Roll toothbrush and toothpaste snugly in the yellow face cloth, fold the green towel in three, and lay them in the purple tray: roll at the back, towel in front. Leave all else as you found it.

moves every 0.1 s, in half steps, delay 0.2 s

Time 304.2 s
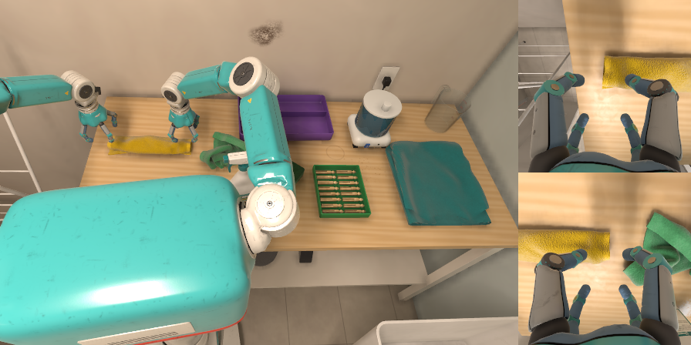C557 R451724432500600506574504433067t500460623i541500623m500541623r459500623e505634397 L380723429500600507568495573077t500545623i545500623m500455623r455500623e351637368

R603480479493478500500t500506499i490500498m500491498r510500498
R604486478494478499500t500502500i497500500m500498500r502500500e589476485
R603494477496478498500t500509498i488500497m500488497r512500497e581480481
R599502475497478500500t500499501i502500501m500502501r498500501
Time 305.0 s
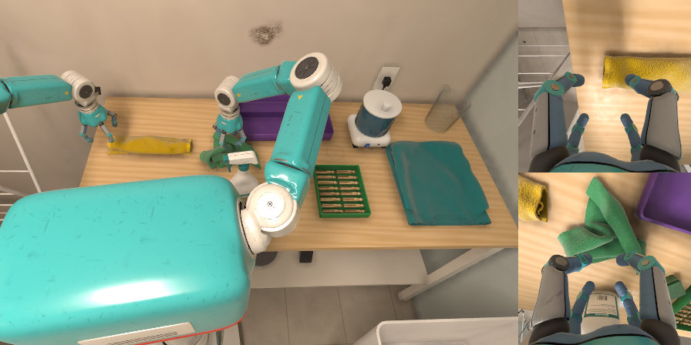C557 R488721424500600500590500456049t500468623i531500622m500531622r469500622e541625391 L380723429500600507568495573077t500545623i545500623m500455623r455500623e351637368

R574512478500484500500
R553506484500490500500
R533502490499494498500
R515500493499496498500e500494497
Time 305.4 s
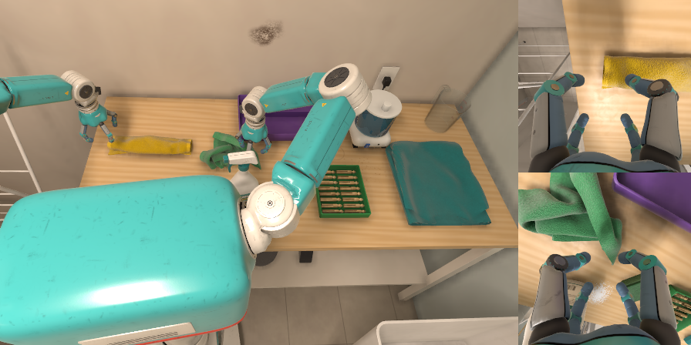C557 R508724418500600500595500470056t500465623i534500623m500534623r466500623e556626384 L380723429500600507568495573077t500545623i545500623m500455623r455500623e351637368

Re497494500
hold
hold
R499510498
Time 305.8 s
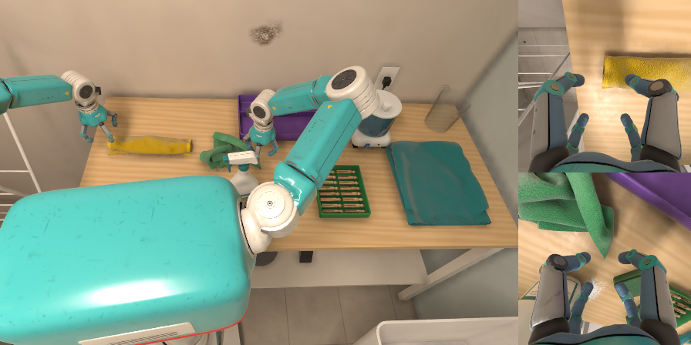C557 R514725417500600499597500474056t500465623i534500623m500535623r466500623e558625382 L380723429500600507568495573077t500545623i545500623m500455623r455500623e351637368

R498524497
R498544497500498500500
R498558497
R498558497501498502500
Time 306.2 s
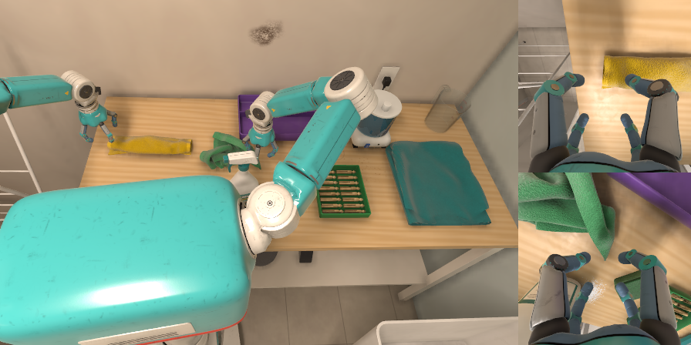C557 R514728417500600499597500474056t500465623i534500623m500535623r466500623e557627383 L380723429500600507568495573077t500545623i545500623m500455623r455500623e351637368

R498550497
R499542496
R500534497
R502522499
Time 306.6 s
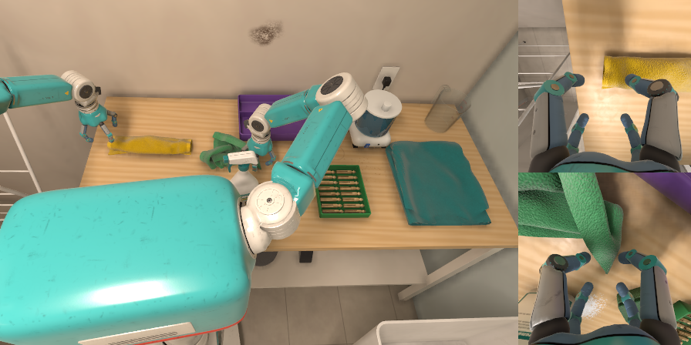C557 R513740416500600499597500475056t500465623i534500623m500535623r466500623e554635387 L380723429500600507568495573077t500545623i545500623m500455623r455500623e351637368

R500512500
R500504497
hold
hold
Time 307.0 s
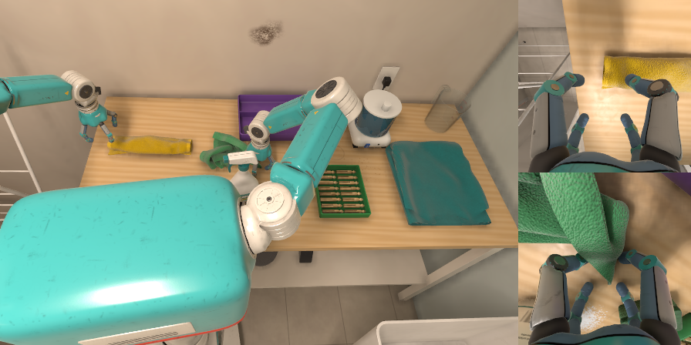C557 R513746416499600500597500475056t500465623i534500623m500535623r466500623e553639388 L380723429500600507568495573077t500545623i545500623m500455623r455500623e351637368

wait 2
R497496500t500505500i495500500m500495500r506500500
hold
Rt500505500i494500500m500495500r506500500
Rt500505500i494500500m500495500r506500500
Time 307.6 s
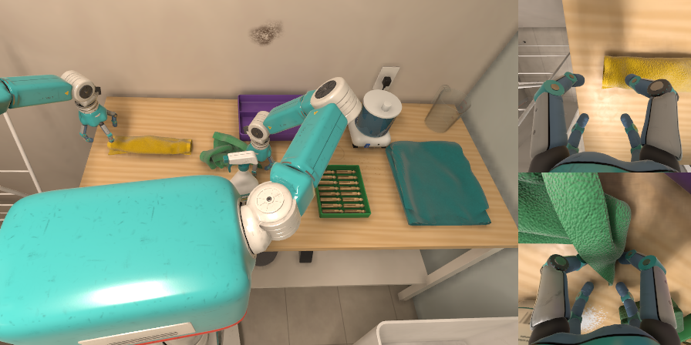C557 R513747416499600500597500475054t500466623i534500623m500534623r467500623e553639388 L380723429500600507568495573077t500545623i545500623m500455623r455500623e351637368

Rt500505500i494500500m500495500r506500500
Rt500505500i494500500m500495500r506500500
Rt500505500i494500500m500495500r506500500
Rt500505500i494500500m500495500r506500500
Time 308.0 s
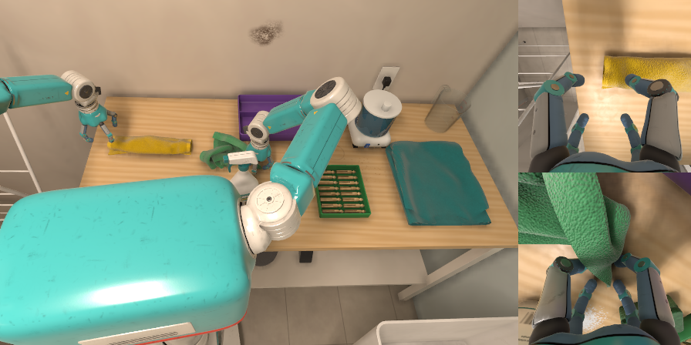C557 R513747416499600500597500475040t500474623i526500623m500527623r475500624e553639389 L380723429500600507568495573077t500545623i545500623m500455623r455500623e351637368

Rt500505500i494500500m500495500r506500500
Rt500505500i494500500m500495500r506500500
Rt500505500i494500500m500495500r506500500
Rt500505500i494500499m500495500r506500499
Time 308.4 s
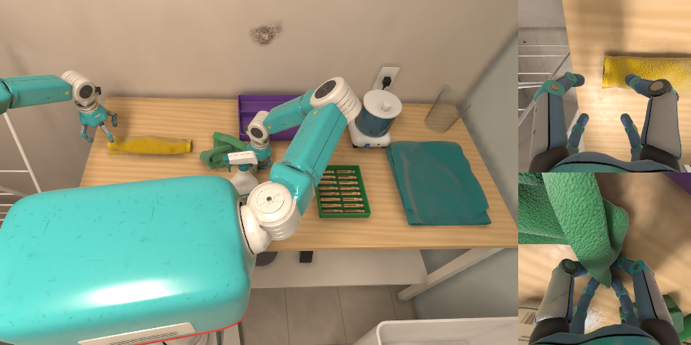C557 R513747416499600500597500475028t500480623i519500624m500521623r482500624e553639389 L380723429500600507568495573077t500545623i545500623m500455623r455500623e351637368

Rt500506500i493500499m500495500r507500499
Rt500506500i493500500m500494500
Rt500506499i493500499m500494499r506500499
Rt500506499i492500499m500493499r506500499
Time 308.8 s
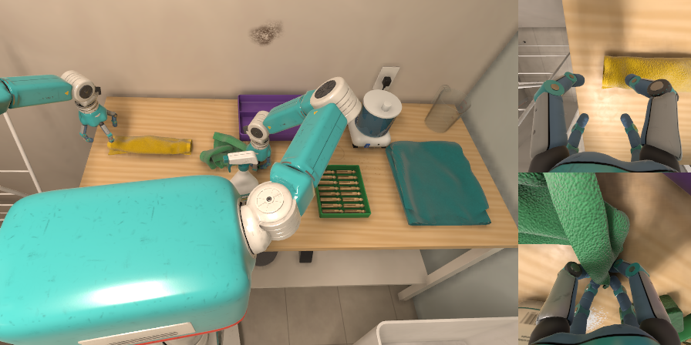C557 R513747416499600500597500475018t500485624i514500624m500517624r488500624e553639389 L380723429500600507568495573077t500545623i545500623m500455623r455500623e351637368

Rt500502498m500493499r507500499
Ri496500498m500492499r508500499
Rt500509496i487500494m500489495r510500495
Rt500520489i473500482m500475483r524500483
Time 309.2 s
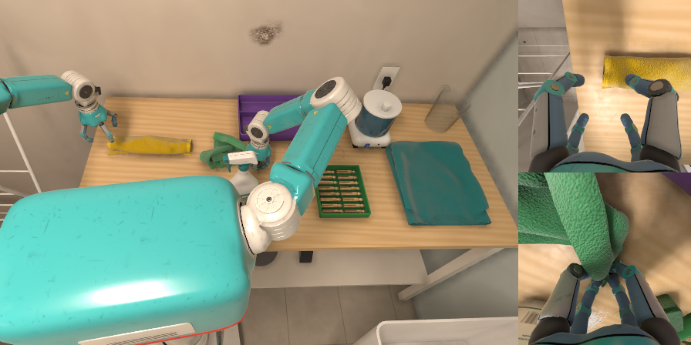C557 R513746416499600500597500475016t500485625i513500626m500515625r489500625e553639388 L380723429500600507568495573077t500545623i545500623m500455623r455500623e351637368

Rt500528482i462500469m500465471r534500469
R500496500t500529479i461500464m500464468r537500465
R498484501i462500466r536500466
R498470501m500466470
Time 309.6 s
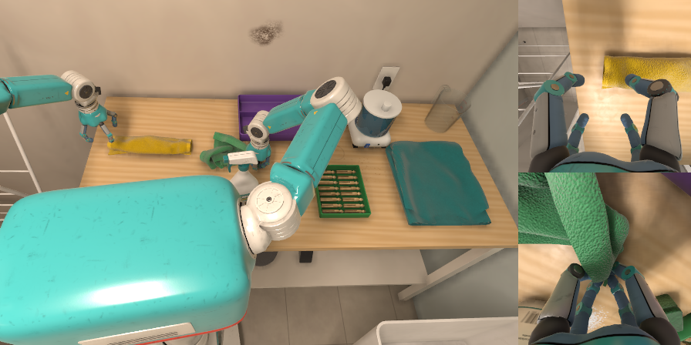C557 R513746416499600500597501475008t500489623i510500624m500510623r491500624e553639388 L380723429500600507568495573077t500545623i545500623m500455623r455500623e351637368

R497464502e499474496
R497470500e498478497
R499482498e499490498
Re500498500
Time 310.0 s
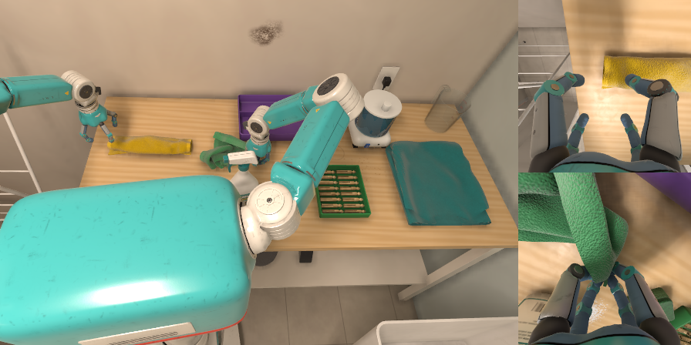C557 R512741417499600500597501475008t500489623i509500624m500510623r492500624e553635388 L380723429500600507568495573077t500545623i545500623m500455623r455500623e351637368

hold
hold
R499496498
Lt500496500i496500500m500504500r504500500
R497484500 L503496498499496498500t500488500i488500500m500512500r512500500
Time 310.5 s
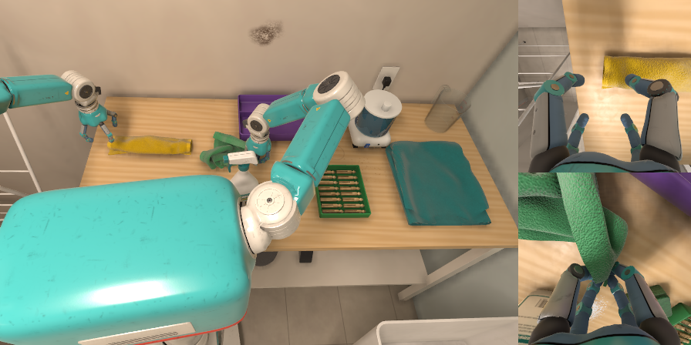C557 R512740417499600500597500475008t500489623i509500624m500510623r492500624e553634387 L380723429500600507568495573077t500545623i545500623m500455623r455500623e351637368

R494470502500502500500 L508494497498492497500t500488500i488500500m500512500r512500500
R489448506500504500500 L511490494497486492500t500488500i488500500m500512500r512500500
R485428507500506500500 L517486492494478489500t500497499i495500499m500505499r505500499
R482408509502508499500 L520484490493472485500t500489497i484500495m500516495r516500495
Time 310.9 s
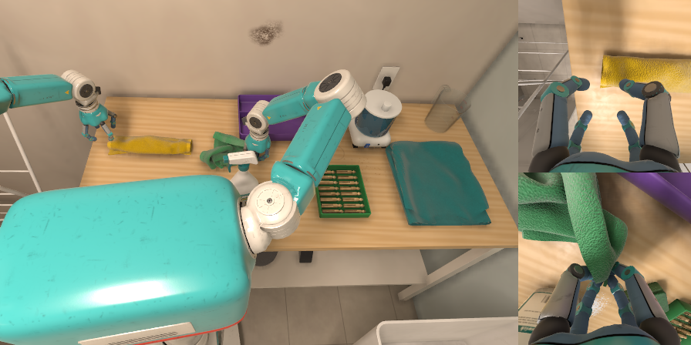C557 R511736418499600500597500474008t500489623i509500624m500510623r492500624e553632387 L381723429501600506565495576056t500534623i535500623m500465623r465500623e351637368

R479396509502510499500 L523484490492470483500t500499500i498500500m500502500r502500500
R476392508500510500500 L526484491492470483500t500492498i488500497m500511497r511500497
R475392507503510500500 L526484491492470483500t500502501i504500502m500496502r496500502
R476390505506512501500e496448475 L524484489491468484500t500502502m500496502r496500502
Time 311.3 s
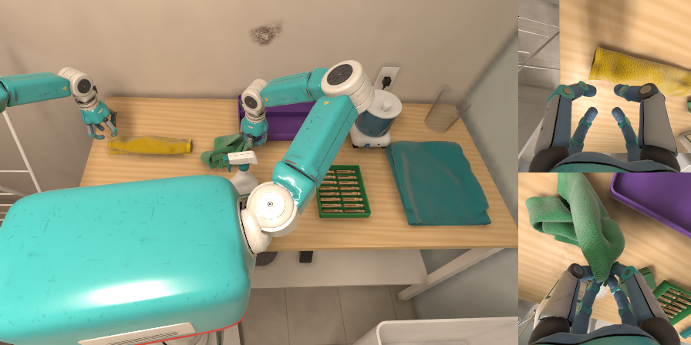C557 R507716420500600501595500468007t500489623i509500624m500510623r492500624e555623383 L386720428512599502547493588039t500527622i525500621m500475621r475500621e350637367

R476390501506512501500 L524484489491468484500t500504502
R474390499506512501500 L524482489492468483500
R474390499506512501500 L526482491492468483500
R474394499506512501500 L524484489492468483500
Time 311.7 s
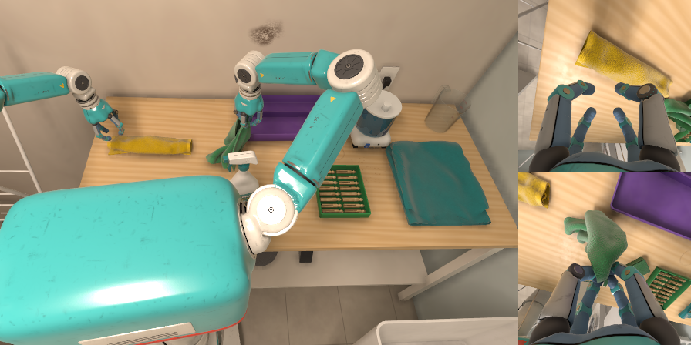C557 R502693421500600504592502461007t500489623i509500624m500510623r492500624e554612378 L392717426523597500524494597043t500528623i527500623m500472623r472500623e348637367

R470396500506512501500t500527480e481458482 L524484489491470482500
R462400499506512501500e470456488 L524484489488470481500
R454408495504514499500 L524486489487472483500
R442420494503514500500 L524486489485472484500
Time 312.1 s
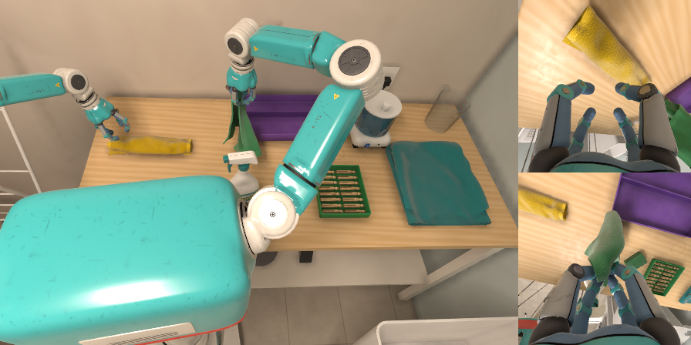C557 R495670422499600508588505453007t500489623i510500624m500509622r492500623e552604374 L397714424536593500501500600044t500529623i528500623m500472623r471500623e345636365

R434430493501516502500 L524486489484474482500
R427440490500516503500 L524486489483474481500
R424454490498514501500 L523488487483474481500
R423472491498510501500 L525486486483476481500
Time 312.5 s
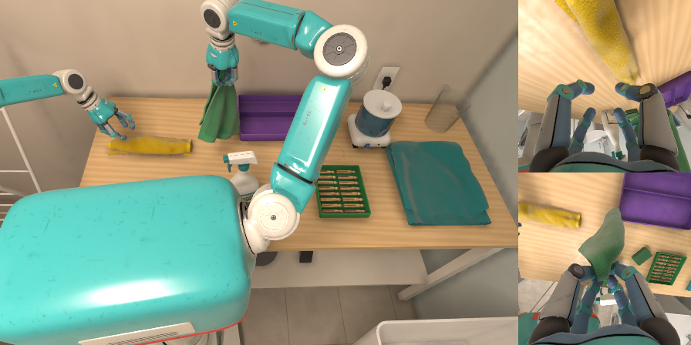C557 R484655421500599510583506444007t500489623i510500624m500509622r492500623e543596373 L402712422547588499483511598044t500529623i528500623m500472623r471500623e343637364

R421484492497510500500e427488510 L526486488483476481500
R418492492496510501500e424492510 L526488488483474481500
R420496491497508502500e427500510 L523488487483474481500
R427498493497508502500 L525486486481474482500
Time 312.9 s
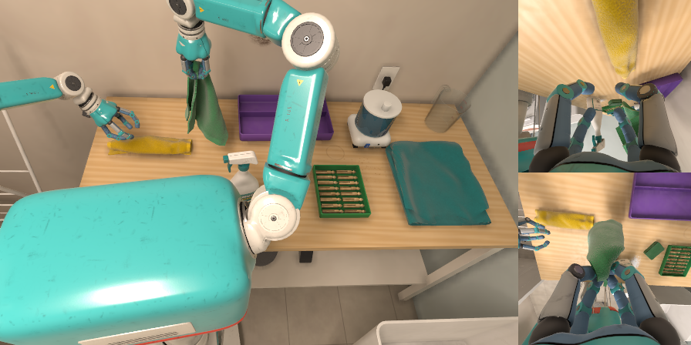C557 R465648420500600508577505436006t500489623i510500624m500509622r492500623e528593376 L409709420561579498466529589044t500529623i528500623m500472623r471500623e341639363

R440498493497506500500 L525486486481476482500
R458498494498504501500 L521488489484478482500
R471496495498504501500 L520490490488480484500
R486496498 L514490492491486489500
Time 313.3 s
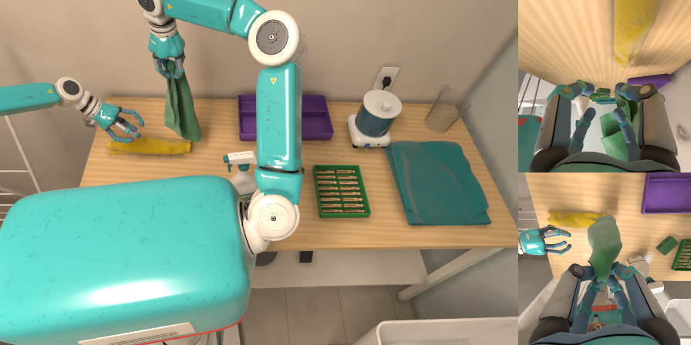C557 R450649418500600505574503433006t500489623i510500624m500509622r492500623e513593377 L414707417572570500455546577044t500529623i528500623m500472623r471500623e338641362

L510494493495492494500
L505496496498496497500
hold
R500496497
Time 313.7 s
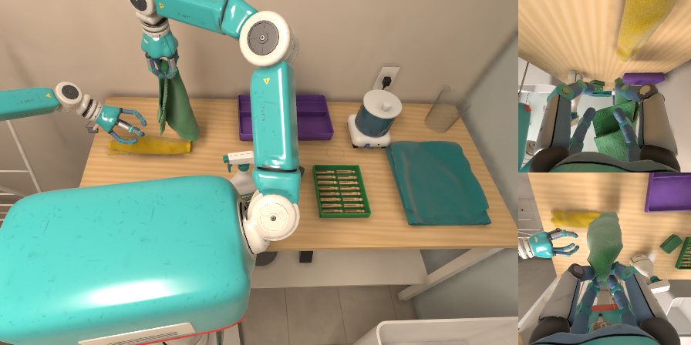C557 R447649418500600504573503432006t500489623i510500624m500509622r492500623e509594378 L417706416577564503452554569044t500529623i528500623m500472623r471500623e336643361

hold
hold
hold
hold
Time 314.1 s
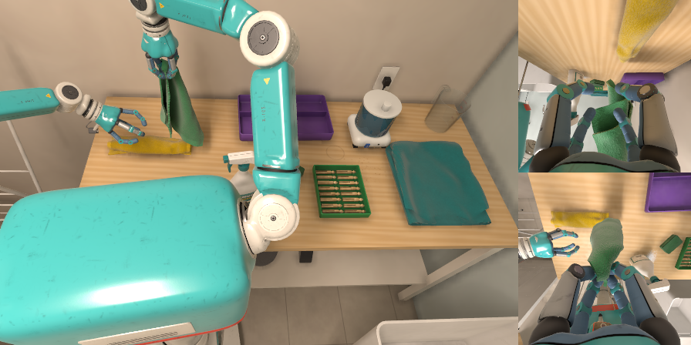C557 R447649418500600504573503432006t500489623i510500624m500509622r492500623e509594378 L417705416577564503452554569044t500529623i528500623m500472623r471500623e336643361

hold
hold
hold
hold
